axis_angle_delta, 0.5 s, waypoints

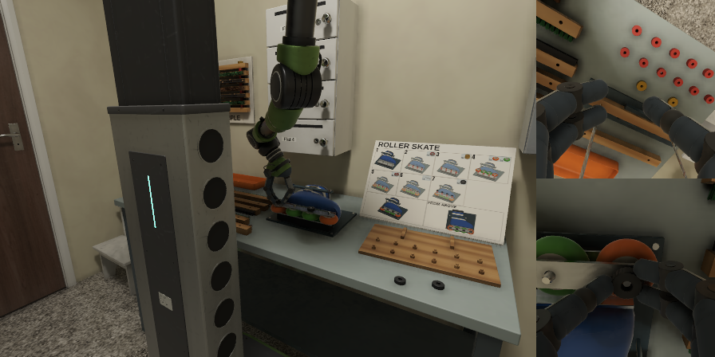R 322 19 83, 0 1 -100, -14 99 1, 16, tips 0 -18 145, 12 15 146, -12 15 146. L 219 501 278, 0 0 -100, -40 92 0, 28, tips 0 23 146, 12 -22 146, -12 -22 146. Base. Camera -499 -523 426, 79 56 -26, 58 -82 -3

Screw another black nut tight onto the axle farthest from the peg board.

right position: -0.1 -0.1 0.0; rotation: -0.01 0.01 -1.00 76.6; gripper: 0.1; thumb: 0.0 1.0 -0.4; index: 0.0 -0.6 -0.2; middle: 0.0 -0.7 -0.2
left position: -0.1 -0.1 0.0; rotation: 0.61 -0.69 -0.38 0.2; gripper: 2.8; thumb: 0.0 0.0 0.0; index: 0.0 0.0 0.0; middle: 0.0 0.0 0.0
base: 0.0 0.0 0.0
